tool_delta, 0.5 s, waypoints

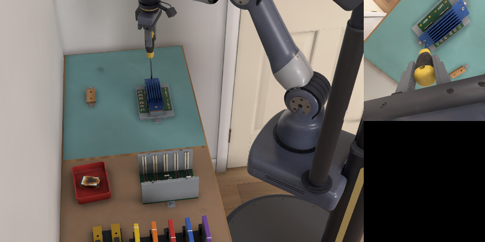R -103 1031 1479, -1 100 0, -27 0 -96, 31. Base. Camera 1245, 0 69 72, 100 0 0

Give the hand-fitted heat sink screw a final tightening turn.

R499504502500500632469
